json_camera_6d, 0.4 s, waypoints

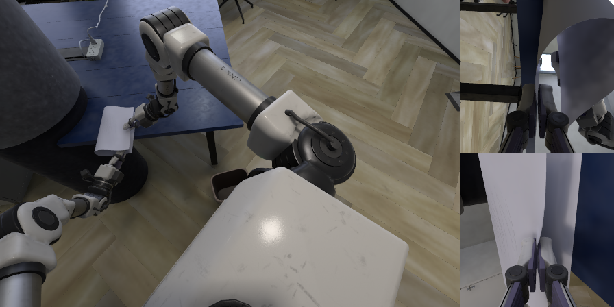R -418 -110 776, -86 36 37, 49 35 80, 1. L -431 -11 760, 19 -84 50, 0 -51 -86, 1. Camera 1414, 0 -48 -88
{"right": {"position": [-0.418, -0.110, 0.776], "rotation": [-0.157, -0.868, 0.472, 0.489, 0.347, 0.801], "gripper": 0.001}, "left": {"position": [-0.431, -0.011, 0.760], "rotation": [-0.981, -0.169, 0.096, 0.003, -0.509, -0.861], "gripper": 0.001}}

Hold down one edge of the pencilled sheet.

{"right": {"position": [-0.418, -0.107, 0.780], "rotation": [-0.148, -0.872, 0.466, 0.490, 0.345, 0.801], "gripper": 0.000}, "left": {"position": [-0.431, -0.010, 0.760], "rotation": [-0.981, -0.168, 0.095, 0.004, -0.509, -0.861], "gripper": 0.000}}
